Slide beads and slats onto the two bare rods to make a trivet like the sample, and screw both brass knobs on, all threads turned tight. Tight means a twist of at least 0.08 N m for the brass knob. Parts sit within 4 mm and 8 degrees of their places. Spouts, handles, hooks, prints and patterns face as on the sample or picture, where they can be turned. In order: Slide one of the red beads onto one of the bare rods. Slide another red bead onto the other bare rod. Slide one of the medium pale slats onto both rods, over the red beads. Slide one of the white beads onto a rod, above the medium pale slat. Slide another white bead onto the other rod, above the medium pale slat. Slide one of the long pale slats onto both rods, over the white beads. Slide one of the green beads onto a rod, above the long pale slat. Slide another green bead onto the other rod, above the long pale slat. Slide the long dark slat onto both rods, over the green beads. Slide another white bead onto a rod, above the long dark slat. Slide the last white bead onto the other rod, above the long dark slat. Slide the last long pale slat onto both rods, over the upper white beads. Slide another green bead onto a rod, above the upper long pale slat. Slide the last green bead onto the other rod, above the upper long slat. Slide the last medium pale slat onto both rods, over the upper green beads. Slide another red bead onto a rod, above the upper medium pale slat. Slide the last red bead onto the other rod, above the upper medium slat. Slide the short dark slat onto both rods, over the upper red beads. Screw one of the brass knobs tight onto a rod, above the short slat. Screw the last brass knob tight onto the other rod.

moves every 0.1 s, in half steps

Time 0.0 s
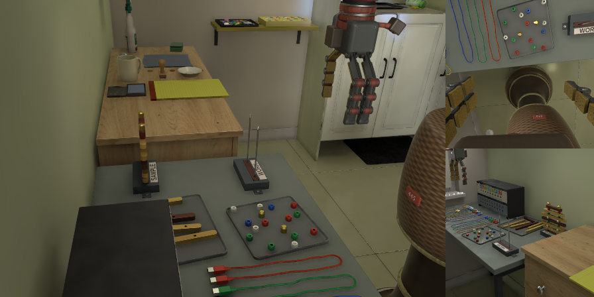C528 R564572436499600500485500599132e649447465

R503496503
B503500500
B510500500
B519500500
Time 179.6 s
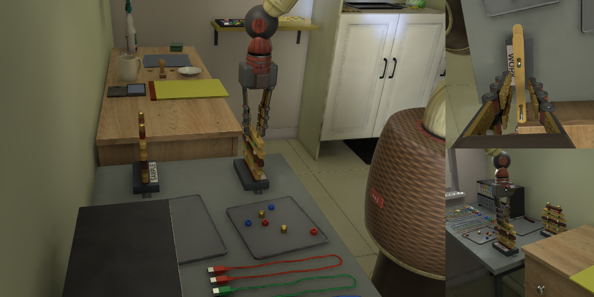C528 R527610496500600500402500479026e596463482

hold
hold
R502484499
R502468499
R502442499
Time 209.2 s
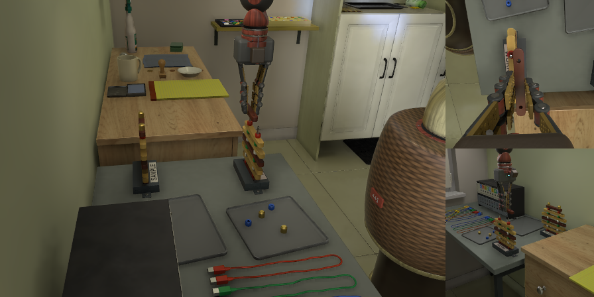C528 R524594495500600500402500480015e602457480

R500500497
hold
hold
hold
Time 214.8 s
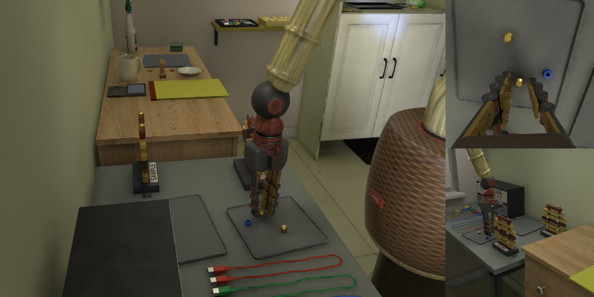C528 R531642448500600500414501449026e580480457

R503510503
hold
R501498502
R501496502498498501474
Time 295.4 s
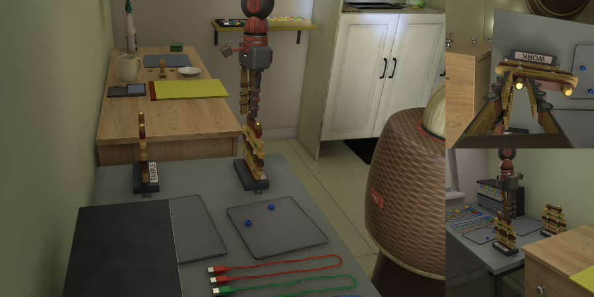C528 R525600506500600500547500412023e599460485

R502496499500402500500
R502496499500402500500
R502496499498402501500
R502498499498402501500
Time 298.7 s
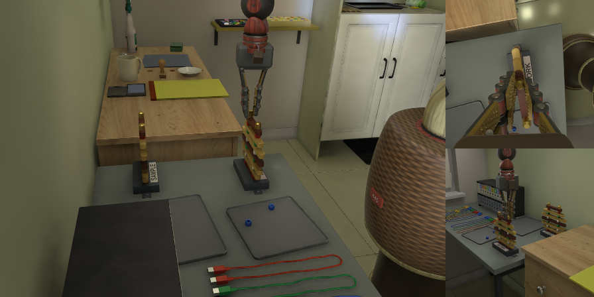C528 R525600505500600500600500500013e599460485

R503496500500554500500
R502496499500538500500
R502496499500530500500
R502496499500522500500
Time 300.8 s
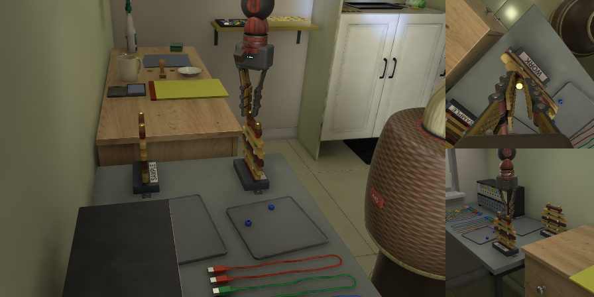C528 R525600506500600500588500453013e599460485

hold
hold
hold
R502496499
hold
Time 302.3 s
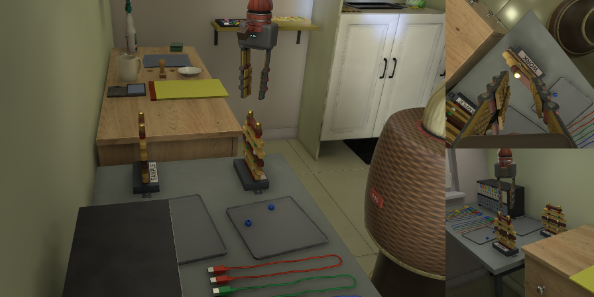C528 R527585505499600500588501453038e607454483

R528414493499500498537
R528426493
R521448494
R515470496
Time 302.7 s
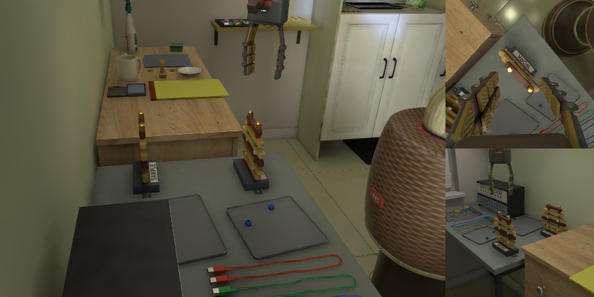C528 R532571504500600500588500453071e618449480

R507486496
hold
hold
hold
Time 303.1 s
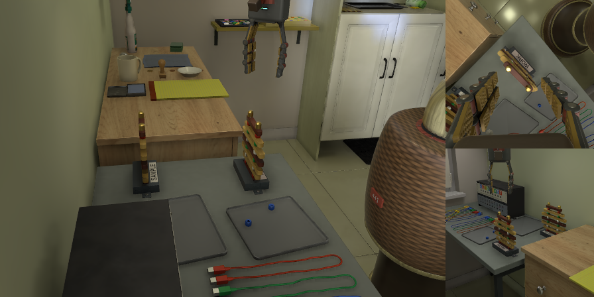C528 R532571503500600499588500453071e619449479

hold
hold
hold
hold
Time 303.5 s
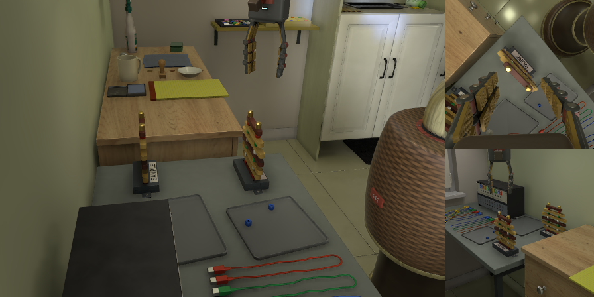C528 R532570504500600499588499453071e619449479

hold
hold
hold
hold
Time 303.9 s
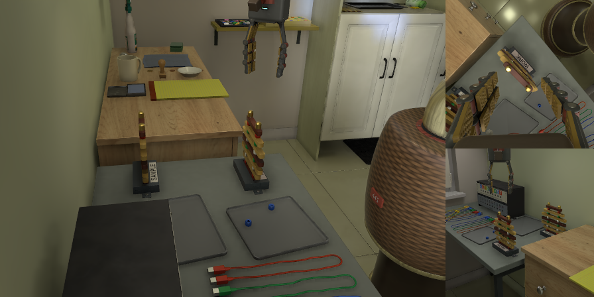C528 R532570504500600499588499453071e619449479

done
